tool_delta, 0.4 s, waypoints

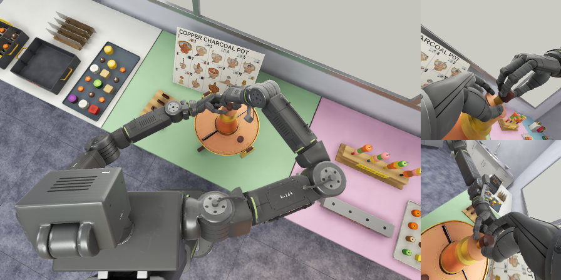R 72 861 365, 1 100 0, -86 1 50, 19, tips 12 22 104, 20 55 105, 5 54 105, -9 36 47, -18 35 43. L 61 895 370, 90 4 -43, -43 1 -90, 14, tips 18 -22 104, 17 -61 105, 5 -37 56, -8 -34 50, -18 -34 45. Base. Camera 1228, 0 96 26, 100 0 0

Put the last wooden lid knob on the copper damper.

R500499500499501599486t502512497i499494498m500495498r500500500l501499501 L493500500499498499486t495498500i497504499m500500500r500500500l500500500 B500500500
